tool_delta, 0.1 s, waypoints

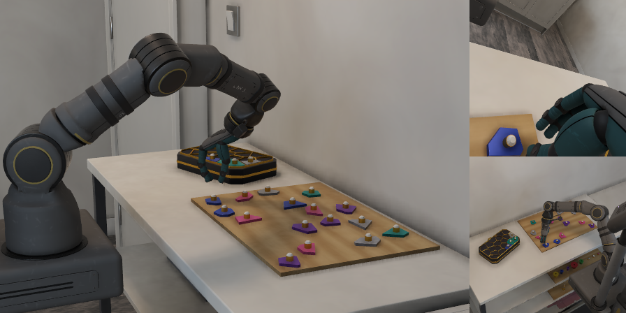R -47 452 1622, 1 100 1, -89 0 46, 17, tips 12 24 105, 18 54 106, 4 55 106. Base. Camera 513, 0 24 97, 100 1 0

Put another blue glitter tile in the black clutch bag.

R515494509500501490501t500500500i500501500m500500500 B500500500
